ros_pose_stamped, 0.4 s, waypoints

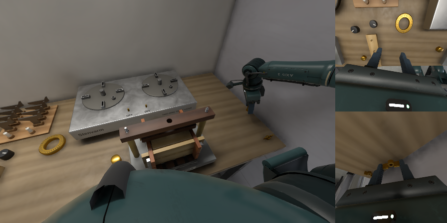R 395 -534 863, -18 -29 -94, 85 -53 0, 45. L 450 431 1037, 0 0 -100, -25 -97 0, 50. Base. Head -18 48. Camera 104 -24 1316, 64 -21 -74, -31 -95 0
right_pose: {position: {x: 0.3954, y: -0.5342, z: 0.8629}, orientation: {x: 0.861, y: 0.479, z: -0.151, w: 0.083}}
right_gripper: {position: 0.0448}
left_pose: {position: {x: 0.4502, y: 0.4305, z: 1.0372}, orientation: {x: -0.992, y: 0.124, z: -0.002, w: 0.001}}
left_gripper: {position: 0.0504}
base: {forward: 0.0000, left: 0.0000, turn_left: 0.000}
head: {pan: -0.314, tilt: 0.837}

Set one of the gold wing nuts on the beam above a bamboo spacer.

right_pose: {position: {x: 0.3922, y: -0.5052, z: 0.9555}, orientation: {x: 0.874, y: 0.455, z: -0.154, w: 0.076}}
right_gripper: {position: 0.0348}
left_pose: {position: {x: 0.4501, y: 0.4305, z: 1.0372}, orientation: {x: -0.992, y: 0.124, z: -0.002, w: 0.002}}
